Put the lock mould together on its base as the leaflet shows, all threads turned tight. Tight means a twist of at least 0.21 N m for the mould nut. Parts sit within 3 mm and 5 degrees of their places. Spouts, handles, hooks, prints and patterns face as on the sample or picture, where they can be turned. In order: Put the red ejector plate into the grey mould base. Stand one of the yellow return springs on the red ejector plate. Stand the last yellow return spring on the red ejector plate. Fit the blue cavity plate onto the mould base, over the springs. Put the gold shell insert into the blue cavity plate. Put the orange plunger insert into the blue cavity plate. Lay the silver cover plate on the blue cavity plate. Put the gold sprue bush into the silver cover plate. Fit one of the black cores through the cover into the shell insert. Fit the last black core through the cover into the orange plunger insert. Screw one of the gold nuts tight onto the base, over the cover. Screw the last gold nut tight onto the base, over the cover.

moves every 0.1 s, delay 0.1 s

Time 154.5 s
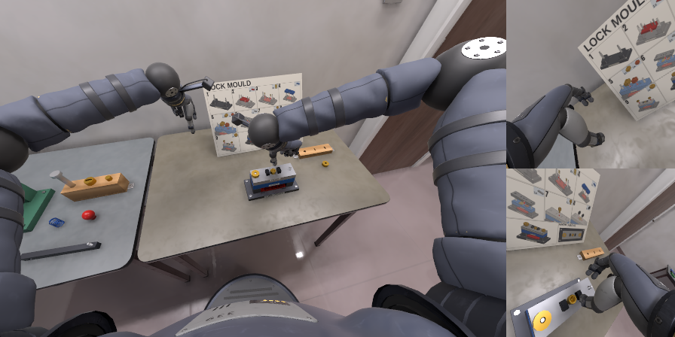C551 R525605346504600505562493578040t515519624i524574626m507574625r490540565l479539559e578529314 L445594379500600500523500403067t515494624i524412625m507412625r490460566l478461560e394547296

R542512515499485501500
R542514515499485501500
R541515515498484500500
R541515516498484500500
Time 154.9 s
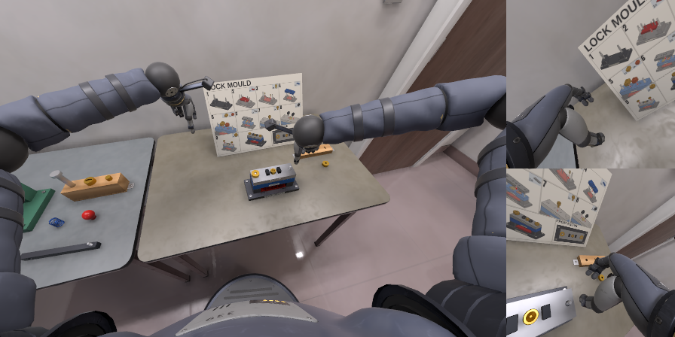C551 R544611353502600504541496591040t515519624i524574626m507574625r490540566l479539559e600532304 L445594379500600500523500403067t515494624i524412625m507412625r490460566l478461560e394547296

R540516516499485501500e540522471
R540517515499485501500e534525472
R541517515499485500500e527520474
R540517515499485500500e522518476
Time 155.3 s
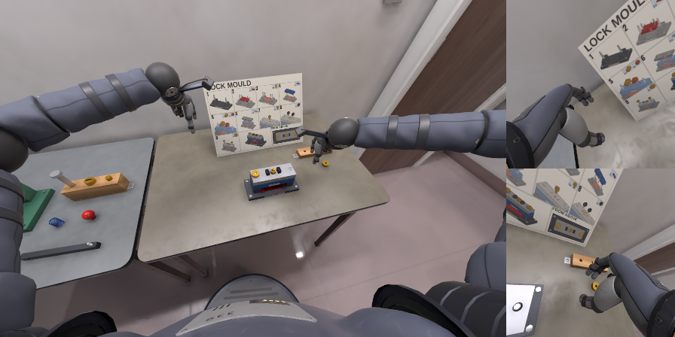C551 R561618360500600501519499598040t515519624i524574626m507574625r490540566l479539559e617540292 L445594379500600500523500403067t515494624i524412625m507412625r490460566l478461560e394547296

R538517514499487500500e518516479
R532514512500491500500
R522510508500496500500
R511506504
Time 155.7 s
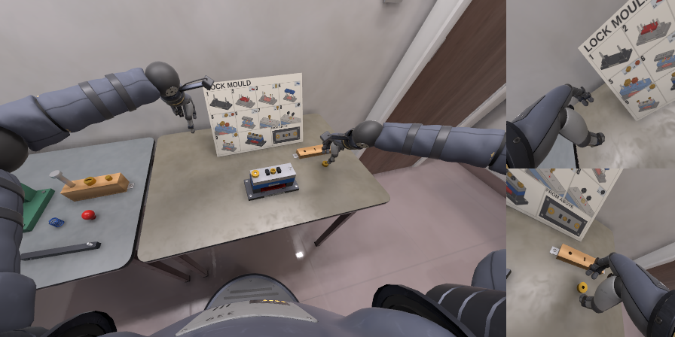C551 R577625365500600500502500600040t515519624i524574626m507574625r490540566l479539559e624547283 L445594379500600500523500403067t515494624i524412625m507412625r490460566l478461560e394547296

R504502502
hold
hold
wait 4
R500506501
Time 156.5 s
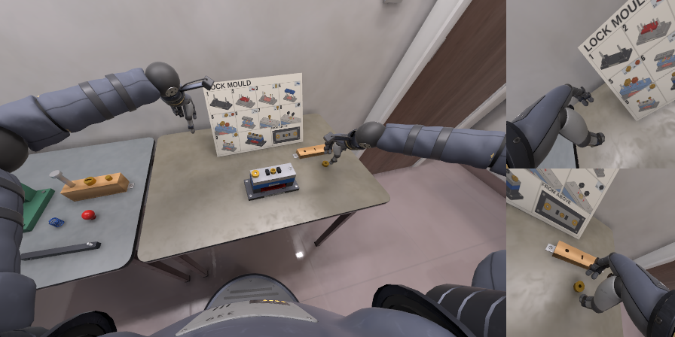C551 R579626366500600500502500600040t515519624i524574626m507574625r490540566l479539559e625547283 L445594379500600500523500403067t515494624i524412625m507412625r490460566l478461560e394547296

R500513502
R500520502
R500523502
R500520501
